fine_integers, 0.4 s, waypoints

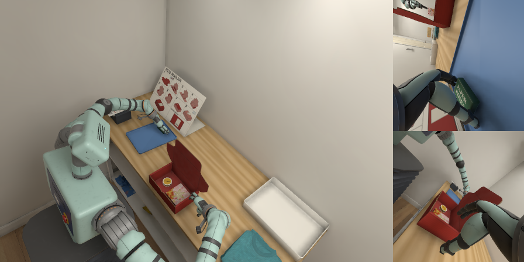R 408 -262 951, 7 33 -94, 19 92 34, 70, tips 13 -2 104, 18 80 106, 4 81 105. L 656 342 818, 50 0 -87, 0 100 0, 81, tips 13 9 104, 18 -87 105, 3 -88 105. Base. Camera -47 -635 2012, 51 49 -70, 76 -64 11
40781,-26221,95067,3151,30434,5323,7016,1255,-231,10443,1761,8037,10559,375,8051,10531,65573,34156,81761,-64,26183,7,8060,1281,888,10378,1792,-8678,10464,324,-8753,10523,0,0,0

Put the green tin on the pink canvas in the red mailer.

40789,-26220,95065,3152,30436,5333,7018,1262,-230,10447,1757,8044,10558,376,8069,10532,65568,34150,81776,-63,26183,6,6665,1301,112,10460,1780,-7606,10545,329,-7855,10521,17,16,2
